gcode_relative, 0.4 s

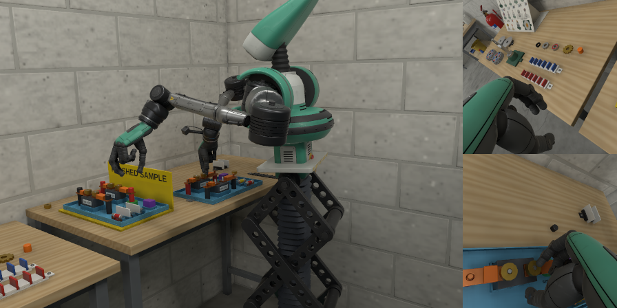R 351 -47 88, -5 8 -100, 62 -78 -9, 21, tips 15 21 124, 16 70 125, 6 44 74, -10 40 66, -21 39 60. L 312 500 222, 0 0 -100, -71 -71 0, 36, tips 15 -21 125, 23 -72 126, 7 -72 126, -10 -40 66, -22 -39 59. Base. Camera -405 1478 502, 38 -90 -20, -92 -38 -3

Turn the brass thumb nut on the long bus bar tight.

T1 G91 G1 X1.3 Y-4.7 Z5.9 A0.2 B0.6 C33.5 S22.3
T1 M100 (index) -0.2 1.4 0.0
T2 G91 G1 X0.0 Y0.0 Z0.0 A0.0 B0.0 C0.0 S35.9
